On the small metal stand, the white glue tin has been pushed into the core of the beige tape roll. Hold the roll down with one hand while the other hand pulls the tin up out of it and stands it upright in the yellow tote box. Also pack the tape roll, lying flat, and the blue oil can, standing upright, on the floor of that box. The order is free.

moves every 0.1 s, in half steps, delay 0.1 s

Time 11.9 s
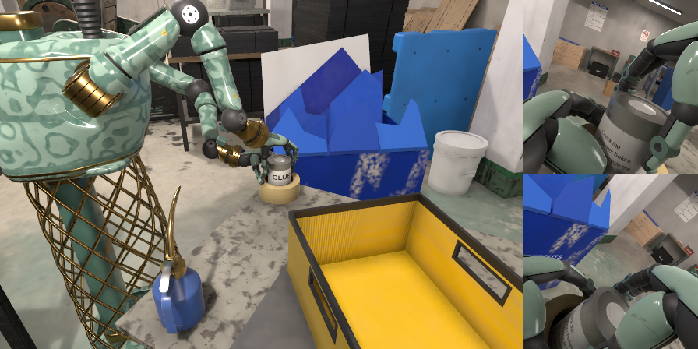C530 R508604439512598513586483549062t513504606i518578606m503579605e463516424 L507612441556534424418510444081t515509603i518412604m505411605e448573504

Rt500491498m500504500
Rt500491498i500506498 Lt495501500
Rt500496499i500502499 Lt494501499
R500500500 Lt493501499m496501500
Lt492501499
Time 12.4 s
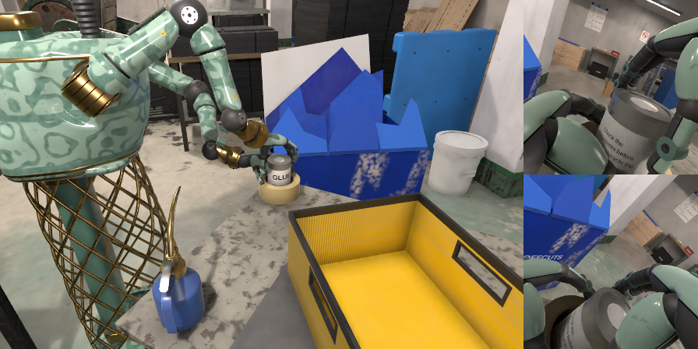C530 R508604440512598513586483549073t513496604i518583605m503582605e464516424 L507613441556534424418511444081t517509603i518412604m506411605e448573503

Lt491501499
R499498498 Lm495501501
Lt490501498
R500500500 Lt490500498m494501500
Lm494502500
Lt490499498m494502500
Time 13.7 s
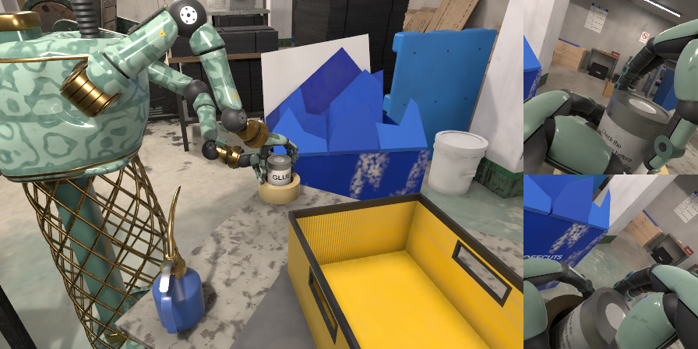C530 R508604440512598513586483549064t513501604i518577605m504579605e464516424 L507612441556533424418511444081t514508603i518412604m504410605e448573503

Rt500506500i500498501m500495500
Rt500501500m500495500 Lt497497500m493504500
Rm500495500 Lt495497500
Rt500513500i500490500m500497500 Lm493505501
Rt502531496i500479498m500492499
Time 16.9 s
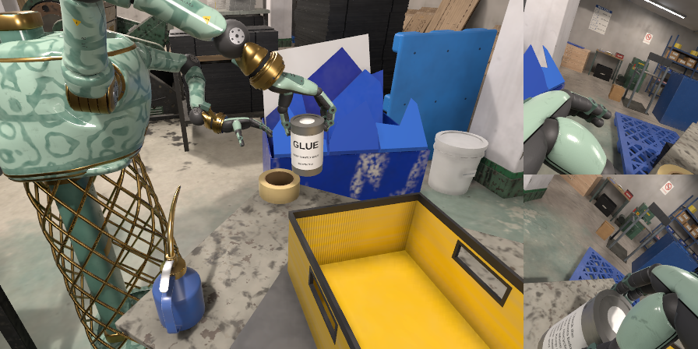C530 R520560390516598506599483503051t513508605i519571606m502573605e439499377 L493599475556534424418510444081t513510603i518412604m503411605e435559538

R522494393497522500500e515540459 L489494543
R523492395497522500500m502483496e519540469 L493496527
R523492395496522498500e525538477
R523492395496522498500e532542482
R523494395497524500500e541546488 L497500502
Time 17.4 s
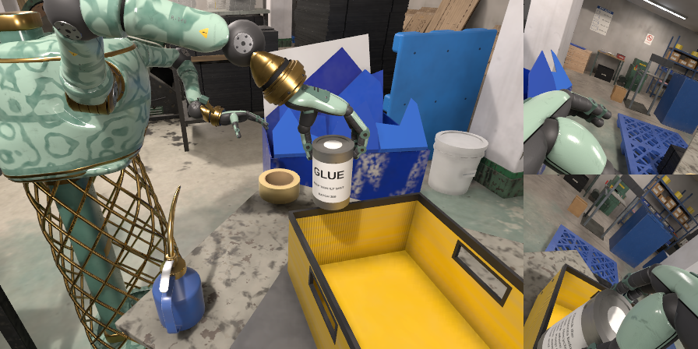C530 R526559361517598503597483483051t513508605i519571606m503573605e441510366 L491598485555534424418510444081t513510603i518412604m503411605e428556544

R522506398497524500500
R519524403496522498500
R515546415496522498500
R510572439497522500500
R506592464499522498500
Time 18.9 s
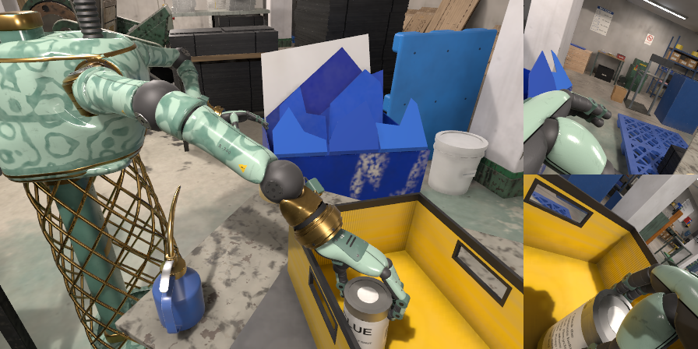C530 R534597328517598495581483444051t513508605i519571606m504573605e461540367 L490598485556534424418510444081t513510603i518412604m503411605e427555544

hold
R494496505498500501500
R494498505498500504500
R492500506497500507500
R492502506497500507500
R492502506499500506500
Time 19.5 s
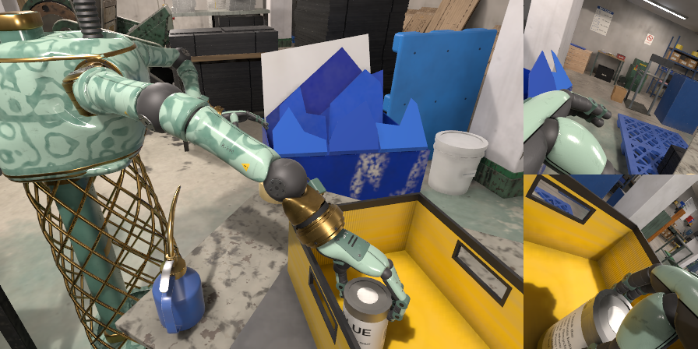C530 R534598328513599494582486444051t513508605i519571606m504573605e461541368 L491598485556534424418510444081t513510603i518412604m503411605e427555544

R494504505
R494504505
R492504506
R492504506
R492504506
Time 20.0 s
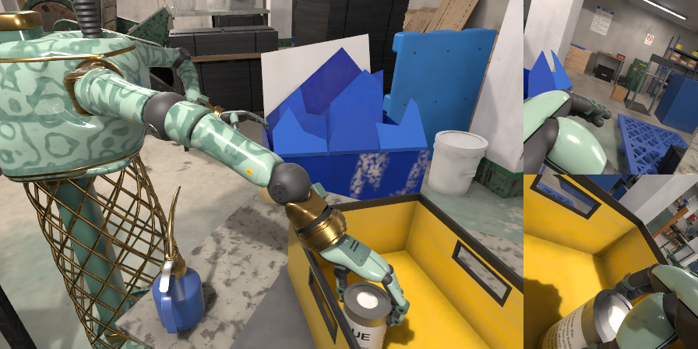C530 R534600328511599494582487444052t513508605i519571606m504573605e463545369 L490598485556534424418510444081t513510603i518412604m503411605e427555544

R492508506
R494498505t505543485i497469492
hold
hold
hold
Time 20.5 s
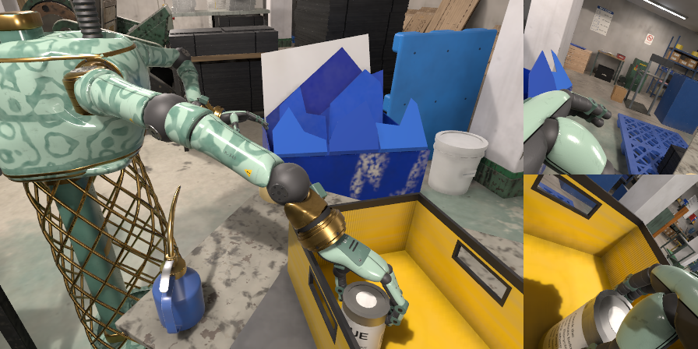C530 R534600328511599494582487444052t514507605i516571605m503573605e463546369 L491598485556534424418510444081t513510603i518412604m503411605e428556544

Ri500470493m502484497
hold
Rt502534492i500477496m501488498
R494498505t500512499i500492500m501496500
Rt500499500i500501500m500501500
Rt500498500i499502500m500502500
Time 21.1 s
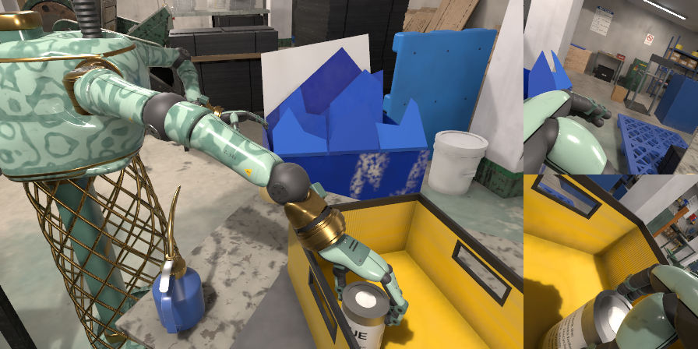C530 R534600328511599494582487445054t514506605i516572605m503573605e463546369 L490598485556534424418510444081t513510603i518412604m503411605e428556544

Rt500497500i499503500m500503500
Rt500497500i499504500m500504500
Rt500488499i501512500m500512500
Rm500512500
Rt499493500i502506500m501507500
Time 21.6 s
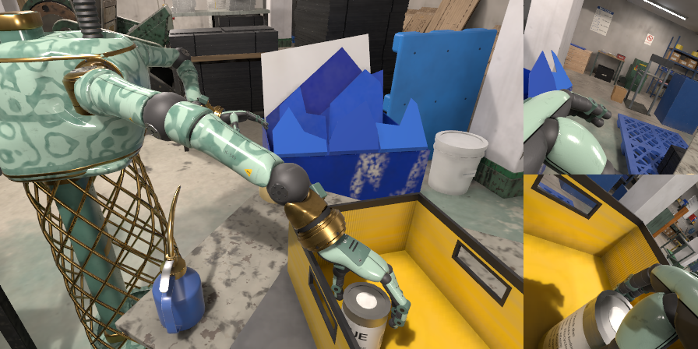C530 R534600328511599494582487445071t514498604i516582606m503582605e463546369 L490598485556534424418510444081t513510603i518412604m503411605e427556544

Ri501499500m501499500
Rt499501501i501498500
hold
hold
R494496505t500501500
R494492505
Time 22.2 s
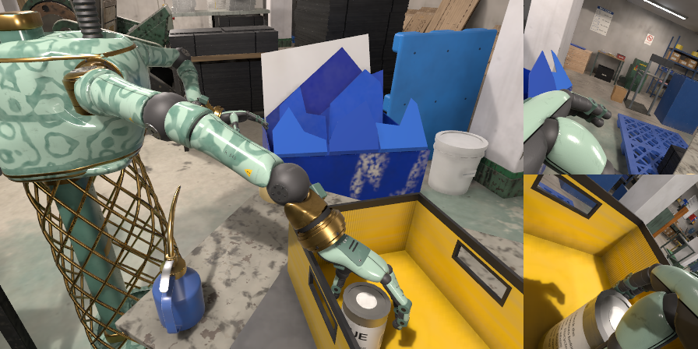C530 R534600328511599494582487444077t513494605i518584605m504584605e463546369 L490598485556534424418510444081t513510603i518412604m503411605e427556544

R494474505
R492456503
R491440504503496500500
R490428510506492501500
R486418522507488500500
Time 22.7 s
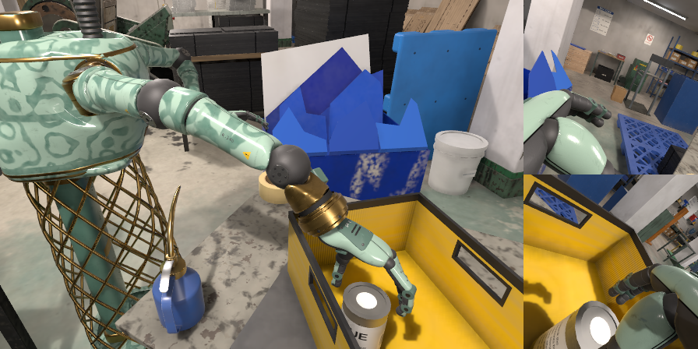C530 R534590328511599496583488446076t513495605i518584605m504584605e461537367 L490598485556534424418510444081t513510603i518412604m503411605e427556544

R481414538510486500500
R474428563513486501500
R469448587514484502500
R467470598514482502500
R466488603514482499500
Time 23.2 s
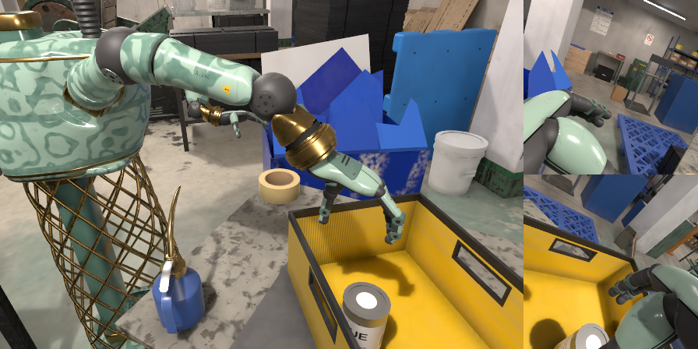C530 R528572344510599508590494457076t513495605i518584605m504584605e449518365 L490598485556534424418510444081t513510603i518412604m503411605e427556544

R468496607514484499500
R468496607516484501500
R470498605516484501500e484476509
R469500604516482501500e490482510
R467504605516482501500e496482515
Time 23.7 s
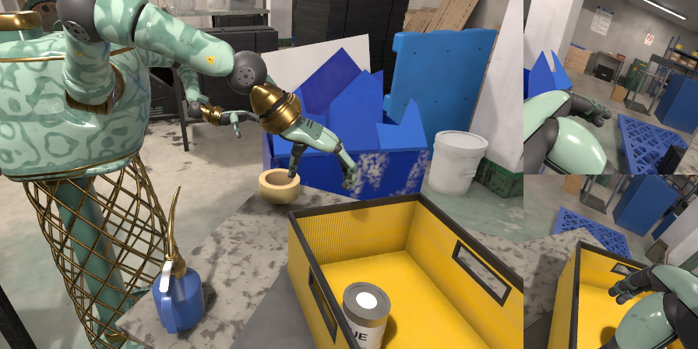C530 R521571369508598520595499469076t513495605i518584605m504584605e443509368 L490598485556534424418510444081t513510603i518412604m503411605e428555544

R466510603516482501500
R466516603516482501500
R465524602516484501500
R464530600516484501500
R464534597516482501500
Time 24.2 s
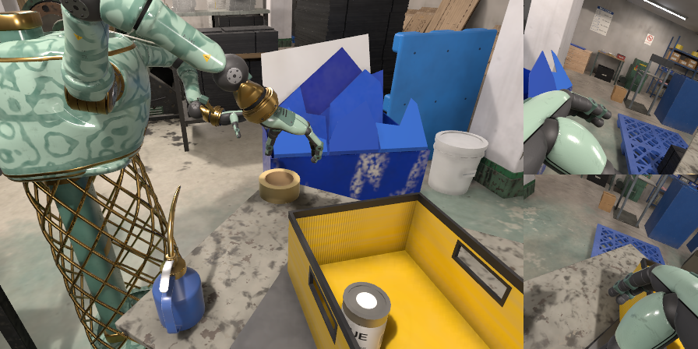C530 R511576400501594535599503487076t513495605i518584605m504584605e444503376 L490598485556534424418510444081t513510603i518412604m503411605e428555544

R465536595516482501500
R462538591516484501500
R465536582513484501500
R471532573511486502500
R477526556510490500500
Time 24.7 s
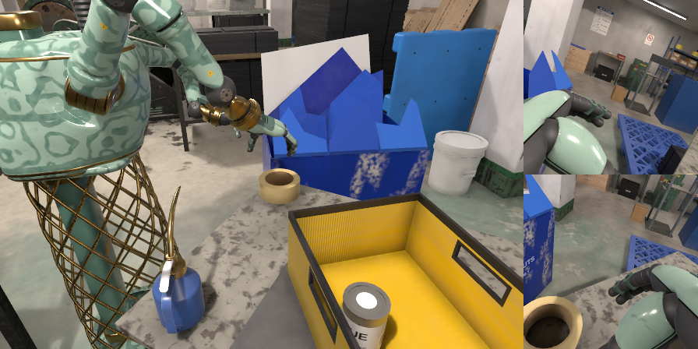C530 R501585424494589546600505503076t513495605i518584605m504584605e453503387 L490598485556534424418510444081t513510603i518412604m503411605e428555544

R482518540507492500500
R489508523
R495502506503498500500
R497500500
hold
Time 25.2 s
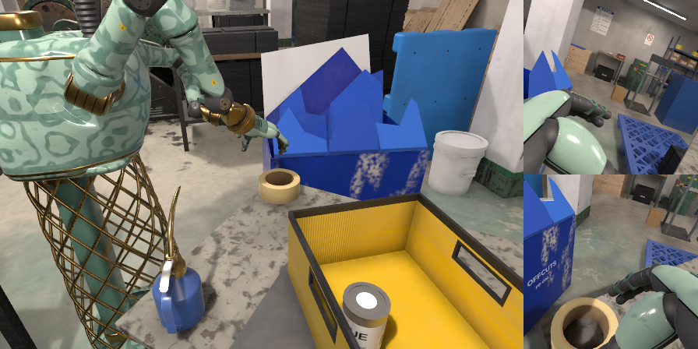C530 R498588431491587549600506508076t513495605i518584605m504584605e456504390 L490598485556534424418510444081t513510603i518412604m503411605e428555544

R499502498
R497510500e505512506 L497510500e502510499
R497526500e503526508 L497526500e502526499
R498540501e505542504 L498540501e503540498
R498548501e510550503 L500548500e505546496
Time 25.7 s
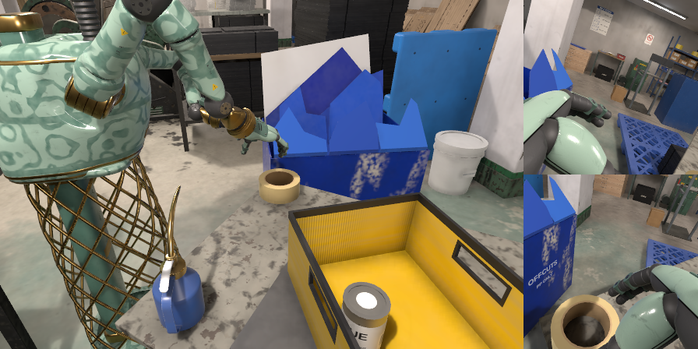C530 R498593431491587549600506508076t513495605i518584605m504584605e456509390 L490602485556534424418510444081t513510603i518412604m503411605e428561544

R497548500e510548503 L499548498e505546496
R497542500e504544502 L497540500e503540498
R497534500e499540498 L497534500e500538500
R497522500e494532495 L497522500e500530503
Re496516495 L497508500
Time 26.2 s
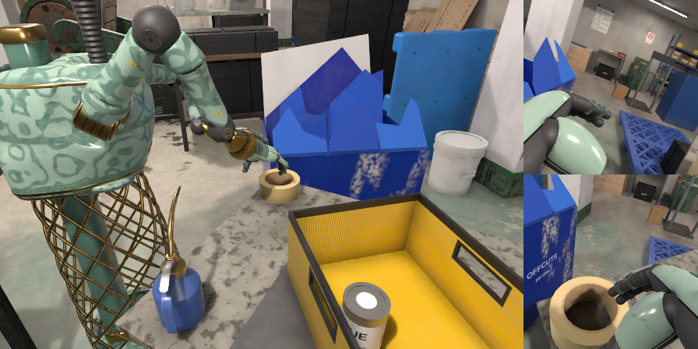C530 R499604431491587549600506508076t513495605i518584605m504584605e457519391 L490613485556534424418510444081t513510603i518412604m503411605e428570544

hold
hold
hold
hold
R497518510t500506500i500493500m500494500
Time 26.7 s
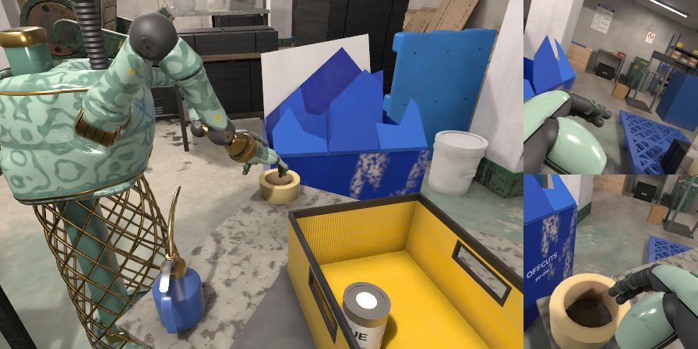C530 R499605431491587549600506508076t513495605i518584605m504584605e456520390 L490614485556534424418510444081t513510603i518412604m503411605e428572544

R495536521t500512500i500488500m500488500
R495546528i500489500m500488500
R494548529t500510500i500489500m500488500
R493542525t500509500i500495500m500495500
R494530516t500504500i500495500m500495500
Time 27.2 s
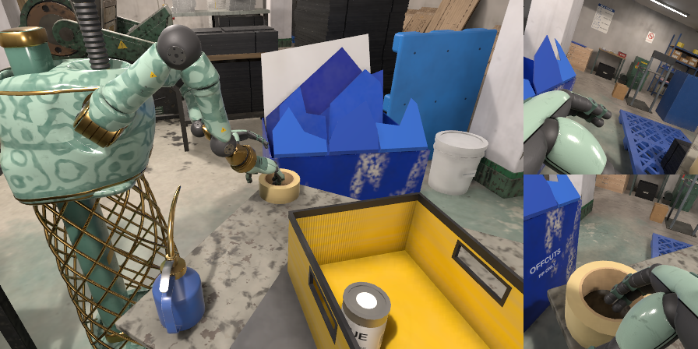C530 R498615438491587549600506508049t513508605i517569606m504569605e463526399 L490614485556534424418510444081t513510603i518412604m503411605e428572544

R496516508t500503500i500496500m500496500
Rt500499500i500499500m500499500
Rt500510498i500493499m500497499
Rt500502500i500499500m500499500
Rt500509499i500493499m500495499
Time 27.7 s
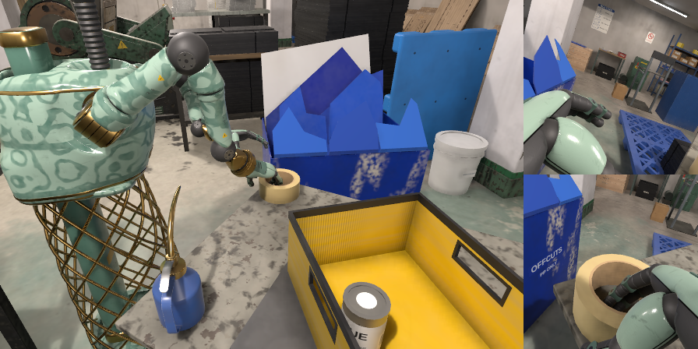C530 R498618439491587549600506508037t513515604i517563605m504565605e466529403 L490614485556534424418510444081t513510603i518412604m503411605e428572544

Rt500498500i500502500m499500500
Rt500504500i500496500m500495500
Rt500503500i500496500
Ri500496500m500496500
Rt500503500i500496500m500495500
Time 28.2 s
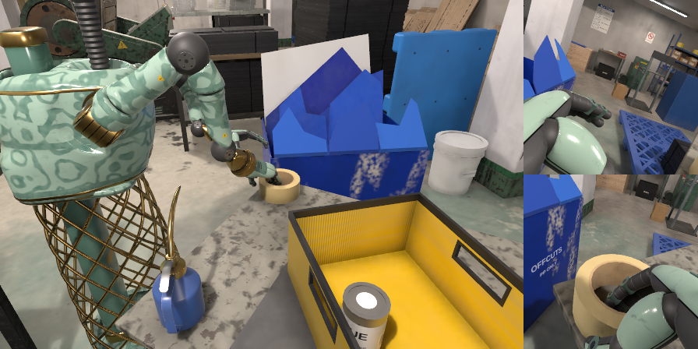C530 R498618439491587549600506508026t513520604i517558605m504560605e466529403 L490614485556534424418510444081t513510603i518412604m503411605e428572544

Rt500503500i500496500m500495500
Rt500503500
Rt500503500i500501500m500495500
Rt500504500m500495500
Rm500495500
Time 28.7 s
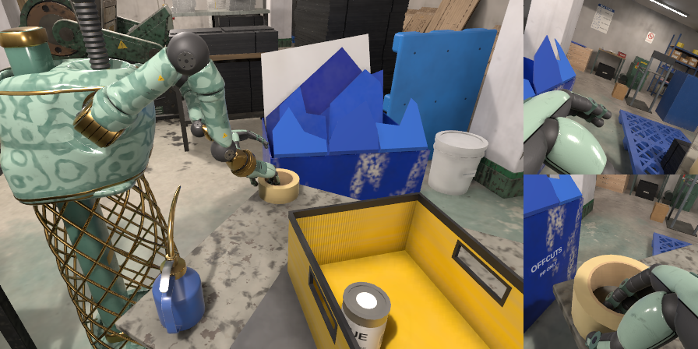C530 R498618439491587549600506508019t513523604i517556605m504554605e466529403 L490614485556534424418510444081t513510603i518412604m503411605e428572544

Rt500504500m500495500
Rt500504499i500497499m500498499
Rt501514496i500490498m500496498
Rt502523491i500485496m500493496
Rt502524489i500486495m500491495
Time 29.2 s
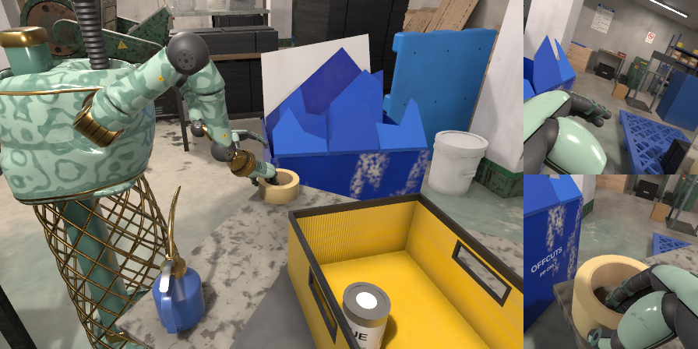C530 R498618439491587549600506508013t513526604i518554605m503551605e466529403 L490614485556534424418510444081t513510603i518412604m503411605e428572544

Rt502525489i499485494m501489495
Rt502524490i499485495
R497500500
hold
hold
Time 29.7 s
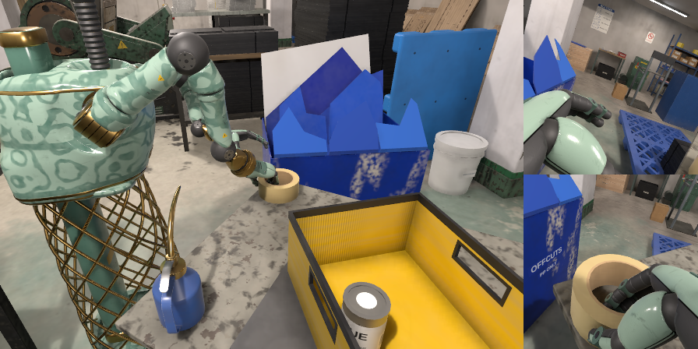C530 R498618439491587549600505508013t513527604i518553605m504551605e466529403 L490614485556534424418510444081t513510603i518412604m503411605e428572544

hold
hold
Re503510473
Re504518448
Re504522440
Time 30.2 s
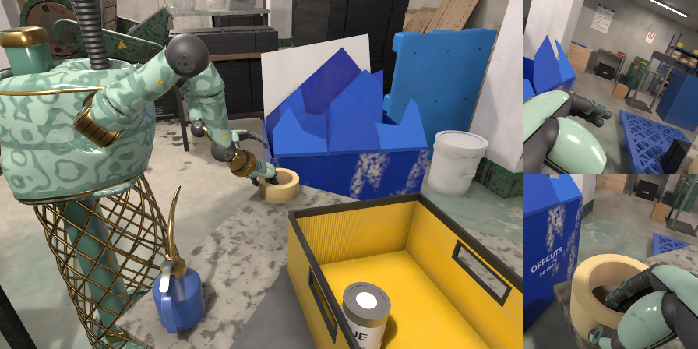C530 R498618440492587549600505508013t513527604i518553605m504551605e466530397 L490614485556534424418510444081t513510603i518412604m503411605e428572544

Re503526443
Re501528450
Re499530454
Re498532457
Re497534458
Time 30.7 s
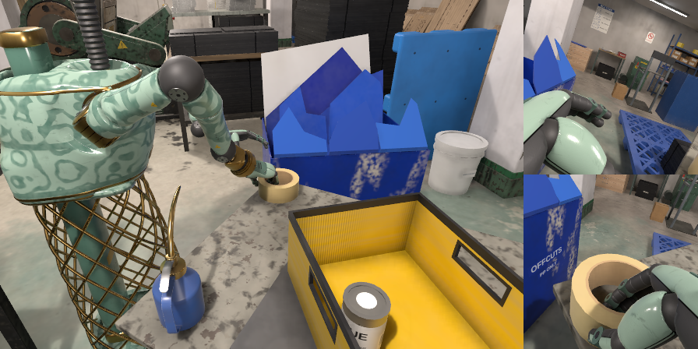C530 R498618439491586549600506508013t513527604i518553605m505551605e466536386 L490614485556534424418510444081t513510603i518412604m503411605e428572544

Re496538461
Re496540464
Re494544465
Rt504525490m499490496e493546470
Re491548470
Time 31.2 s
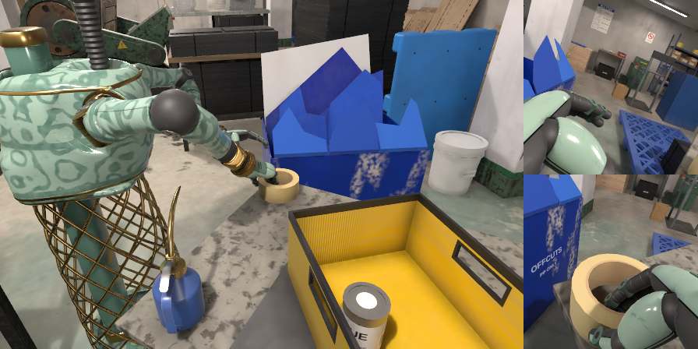C530 R498618439491586550600506507013t513527604i518553605m504551605e464546374 L490614485556534424418510444081t513510603i518412604m503411605e428572544

R497490500e492526481
R497476500500502500500e493496490
R497456500500506500500e492476496
R497438500499512498500
R498422494499520498500
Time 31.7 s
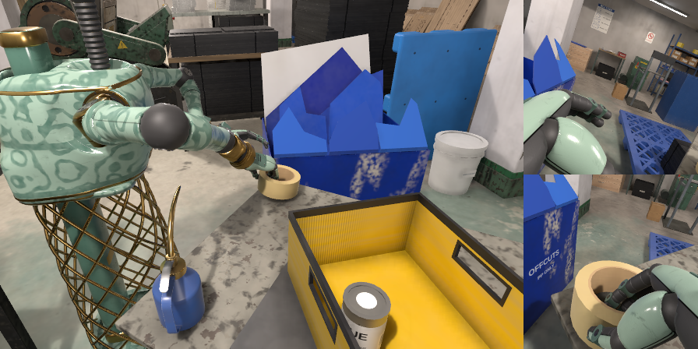C530 R498609439494587550600506502012t515528604i517554605m503551605e460547368 L490614485556534424418510444081t513510603i518412604m503411605e428572544

R501408487499524498500t501523490i500483493
R507404473499526498500
R514406458499528498500e463470482
R521416443500528497500
R526430430500528497500
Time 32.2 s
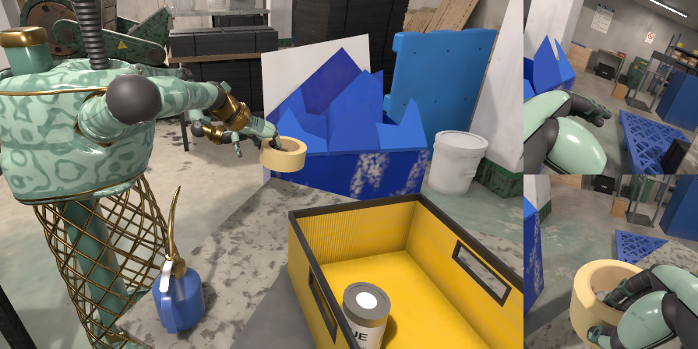C530 R501586431506587549598505480012t515528604i519554605m503551606e452538365 L490614485556534424418510444081t513510603i518412604m503411605e428572544

R531446416499528498500
R535460408499528498500e476524473
R537470404499528498500e484530477
R539478403499528498500
R543482405499530498500
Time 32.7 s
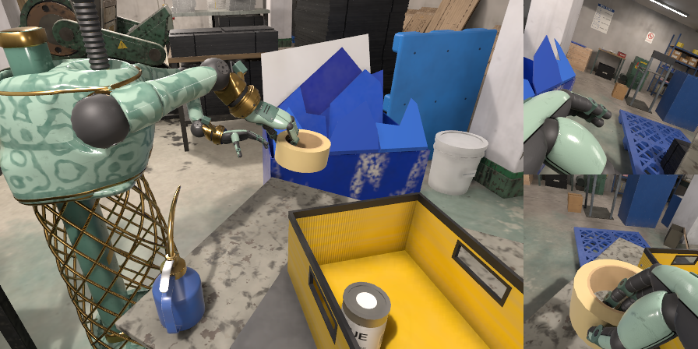C530 R510574407519587546590504456012t515528604i519554605m503551606e443543357 L490614485556534424418510444081t513510603i518412604m503411605e428572544

R547486407496530498500t500523490m501490495
R552488408496530498500
R557490412498530497500
R562492416498530497500
R566494418496530498500
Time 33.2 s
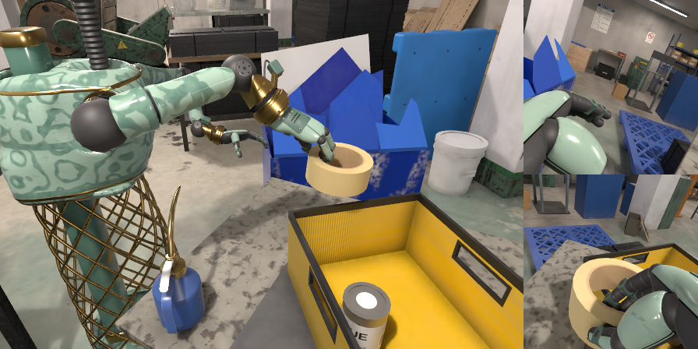C530 R525570382531587539574504433012t514527604i519554605m503551606e443544356 L490614485556534424418510444081t513510603i518412604m503411605e428572544

R569496421496528498500
R571498421495528496500
R566512428495528496500
R558528436496524498500
R543548450498516497500
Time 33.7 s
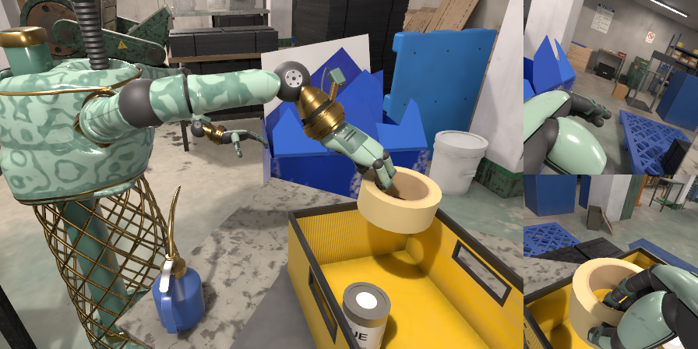C530 R546573360540587529554503416012t514527604i519553605m503551606e459541370 L490614485556534424418510444081t513510603i518412604m503411605e428572544

R524568468
R508578480
R499580488
R494576495
R493574497
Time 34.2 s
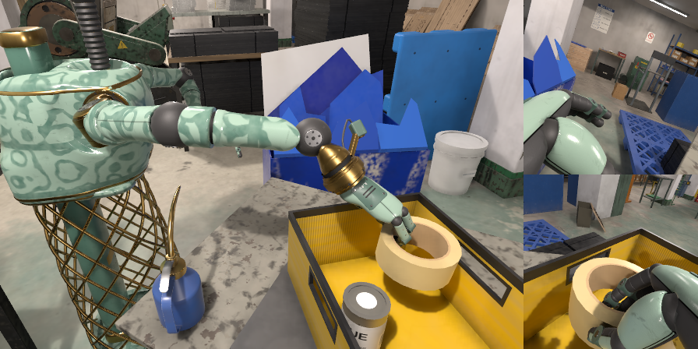C530 R550591354542587527551502414012t514527604i519553605m503551606e464550372 L490614485556534424418510444081t513510603i518412604m503411605e427572544

R494568499
R494560502
R492550503
R492540503
R492524503
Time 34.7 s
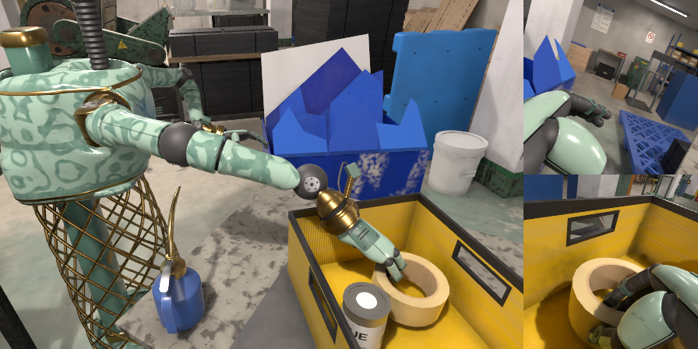C530 R551609353542587527551502414012t514527604i519553605m503551606e465559373 L490614485556534424418510444081t513510603i518412604m503411605e427572544

hold
hold
hold
hold
R492498503
R492502503
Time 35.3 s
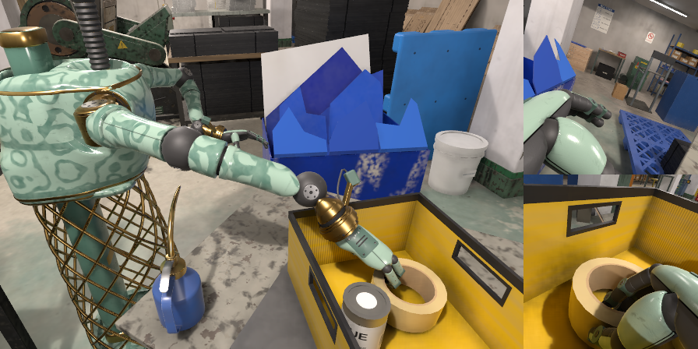C530 R550611353542587527551502414012t514527604i519553605m503551606e466561373 L490614485556534424418510444081t513510603i518412604m503411605e427572544

R492506503
R494506505
R494506505
R492506503
R492506503
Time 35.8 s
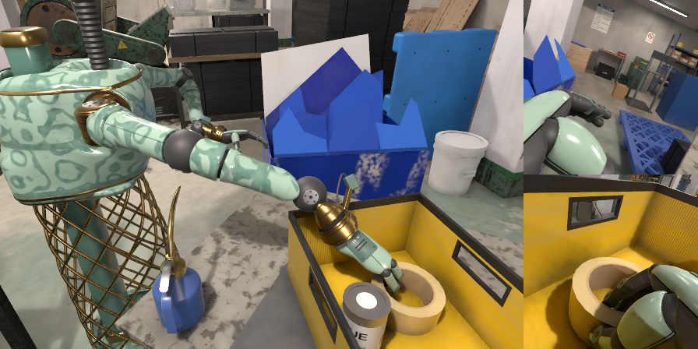C530 R550614353542587527551502414012t514527604i519553605m503551606e466562374 L490614485556534424418510444081t513510603i518412604m503411605e427572544

R492506503
R492506503
R492506503
R495498504
hold
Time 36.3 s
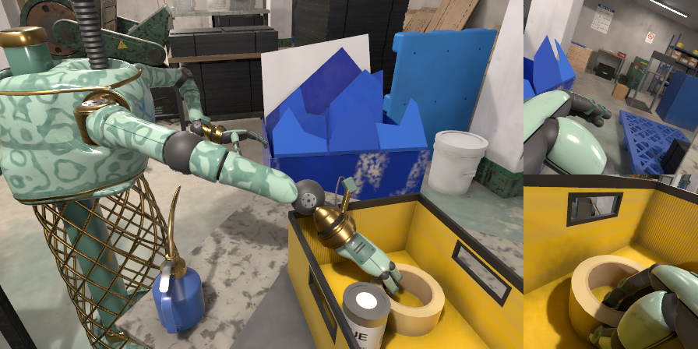C530 R550614353542587527551501414012t513527604i519553605m504551605e466564374 L490614485556534424418510444081t513510603i518412604m503411605e428572544

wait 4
Rt501520492i498486495m501491496
Rt500509497i499494498m500496498
Rt500499500i500501500m500501500
Rt500498500i501502500m499502500
Rt500497500i501503500m500503500
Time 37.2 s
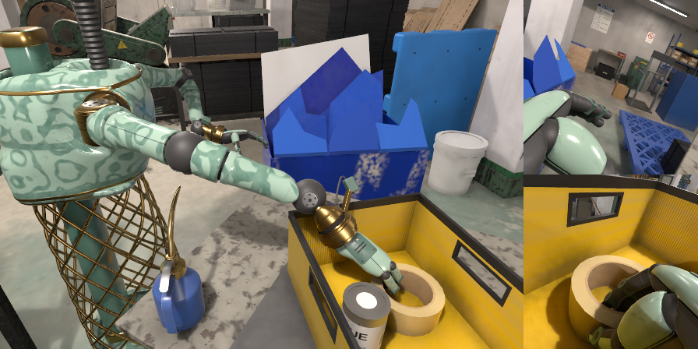C530 R550614353542587527551502414014t513526604i519554605m504552605e466563375 L490614485556534424418510444081t513510603i518412604m503411605e428572544

Rt500497500i501504500m500504500
Rt500490500i500511500m500512500
Rt500483500i499518500m500518499
Rt500480500i498520500m500520499
Ri498512500m500514500
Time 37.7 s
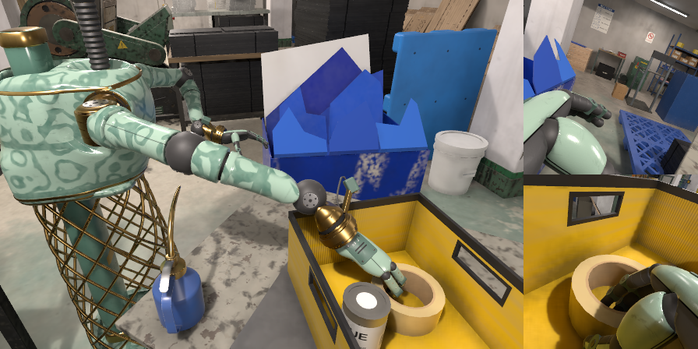C530 R551614353542587527551502414036t513516604i520565605m504563606e466563375 L490614485556534424418510444081t513510603i518412604m503411605e428572544

hold
hold
hold
Rt499499500
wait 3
R492496503
R492494503
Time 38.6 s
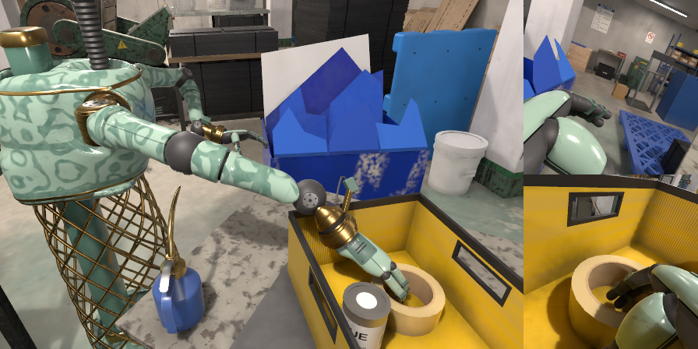C530 R551614353542587527551502414064t512501604i518577605m503577606e466563375 L490614485556534424418510444081t513510603i518412604m503411605e428572544

R492480503
R494462505
R494440505498498501500
R492426503497494502500
R490412503494488502500
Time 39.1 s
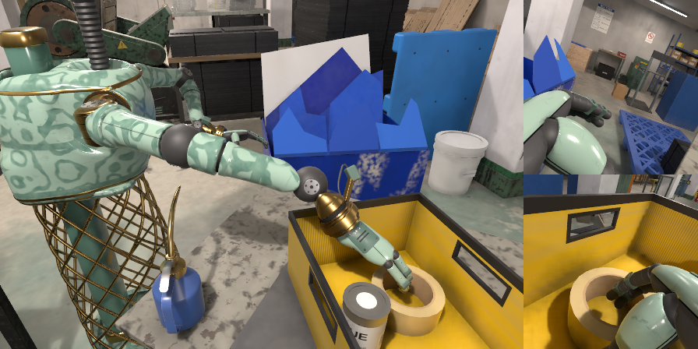C530 R550606353541587527552502414064t512501604i518577605m503577606e465558373 L490614485556534424418510444081t513510603i518412604m503411605e428572544

R484402502495484504500
R464404499494482505500
R442412495494482505500
R421432490495484504500
R405454487494484505500
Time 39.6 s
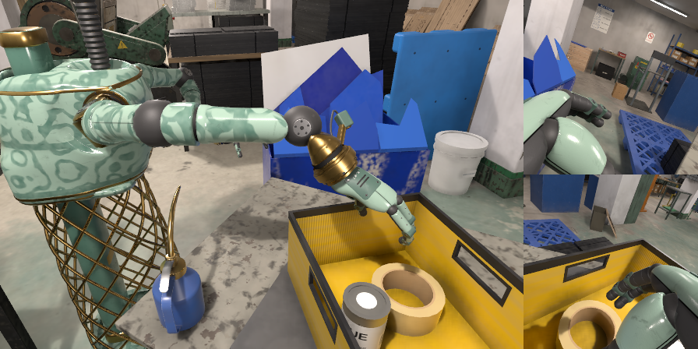C530 R544582352534590527564499423064t512501604i518577605m503577606e457546366 L490614485556534424418510444081t513510603i518412604m503411605e428572544

R395474487494482505500
R393488488495482506500
R394496490495482506500
R393498488495482506500e449582477
R392498487495482506500e453570490
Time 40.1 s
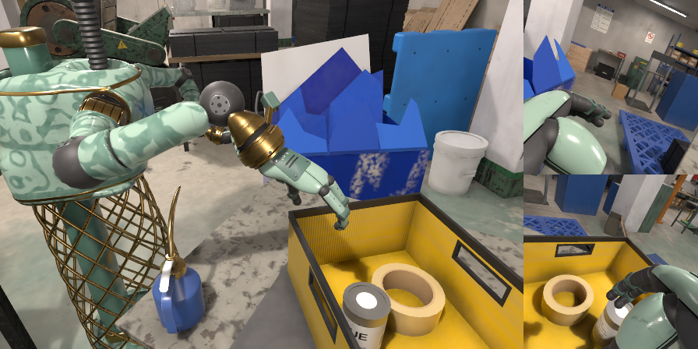C530 R513574348526593527576497436064t512501604i518577605m503577606e433563349 L490614485556534424418510444081t513510603i518412604m503411605e428572544

R391496485493482507500e455554496
R391494485493482507500e454540498
R391496485493484507500e454534501
R392496484495484506500e452524502
R395496484495482506500e447510501
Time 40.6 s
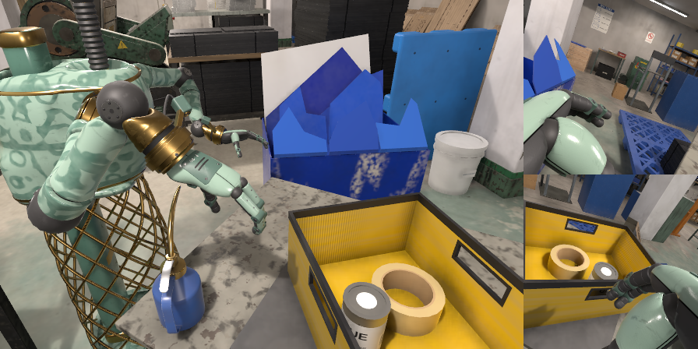C530 R484573343518595524586497449064t512501604i518577605m503577606e419575349 L490614485556534424418510444081t513510603i518412604m503411605e428572544

R405496487496484508500e450502502
R416498489495486506500e454498504
R435506492496488505500e455498506
R458514496498492504500e459500508
R477512499498496504500e475500506
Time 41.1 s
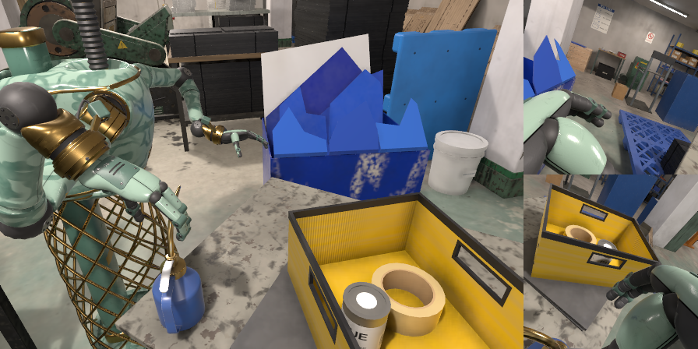C530 R463573340511597522592499460064t512501604i518577605m503577606e408576351 L490614485556534424418510444081t513510603i518412604m503411605e428572544

hold
hold
R498500501
hold
hold
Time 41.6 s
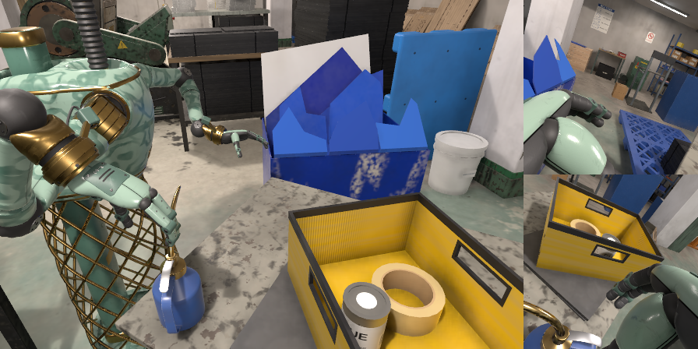C530 R460575340509597522592500462064t512501604i518577605m503577606e405576351 L490614485556534424418510444081t513510603i518412604m503411605e428572544

hold
R494498502
hold
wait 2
R503518508500502500500t500502500i500498500e486506505
R508540514t501509501i500494501m500497500e469514512
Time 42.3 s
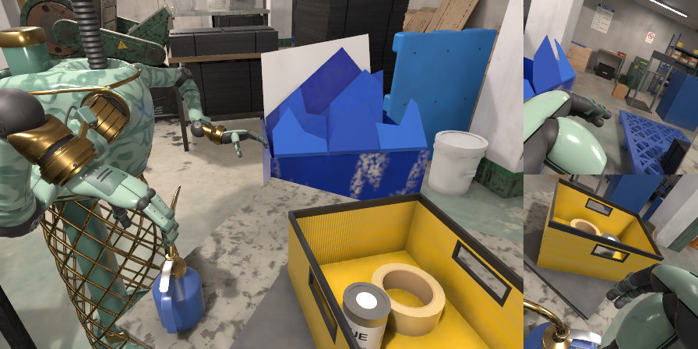C530 R460575340509597522592500462064t512501604i518577605m503577606e404576351 L490614485556534424418510444081t513510603i518412604m503411605e428572544

R507558517500502500500t500503500i500498500e467524519
R506568518500502497500t500509500i500494500
R504568519t500498500i500501500
R504564516500500500500
R504550512t500496500i500503500
